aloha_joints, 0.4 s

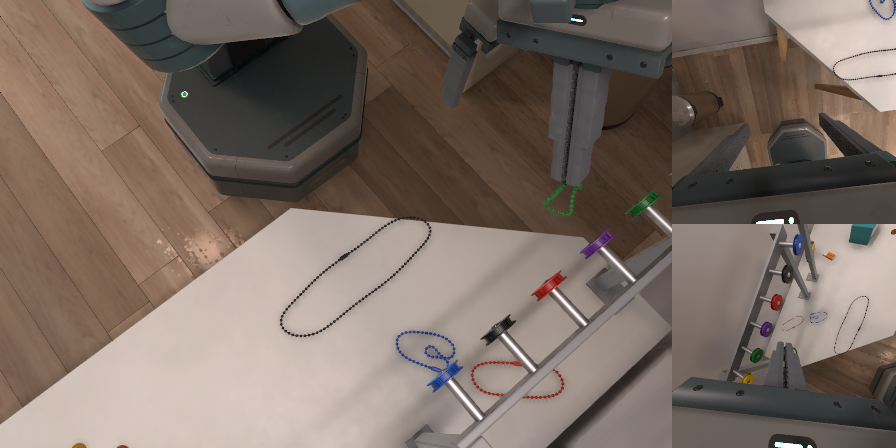R joints 106 14 -76 69 -112 103 -51, 791 -104 381, 47 -17 -87, -87 -22 -43, 3. L joints 96 20 -88 96 -84 94 -104, 601 42 169, 0 0 -100, 0 -100 0, 128. Torso joints 645. Camera 834 -409 889, -25 19 -95, 63 78 -1
[1.675, 0.356, -1.528, 1.670, -1.469, 1.641, -1.823, 1.00, 1.844, 0.241, -1.334, 1.212, -1.948, 1.797, -0.884, 0.03, 0.645]

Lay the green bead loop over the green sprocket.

[1.675, 0.356, -1.527, 1.671, -1.469, 1.640, -1.822, 1.00, 1.877, 0.102, -1.352, 0.930, -1.990, 1.766, -0.803, 0.05, 0.645]
